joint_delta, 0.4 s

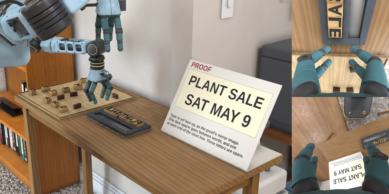R joints 134 75 -105 125 -64 106 143, 344 -280 425, 0 0 -100, 0 100 0, 112, tips 19 -66 131, 19 66 131, -19 66 131, -19 -66 131. L joints 21 44 -43 108 45 -92 66, 406 220 67, 0 1 -100, -92 -40 -1, 43, tips 19 30 131, 19 -30 131, -19 -29 131, -19 29 131. Torso joints 737. Base. Camera 47 -1586 736, 28 90 -34, 95 -30 0

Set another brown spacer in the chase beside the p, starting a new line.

R500498500497500500499500t500500500i500500500m500500500r500500500 L314706570644542594594499t500500500i500500500m500500500r500500500
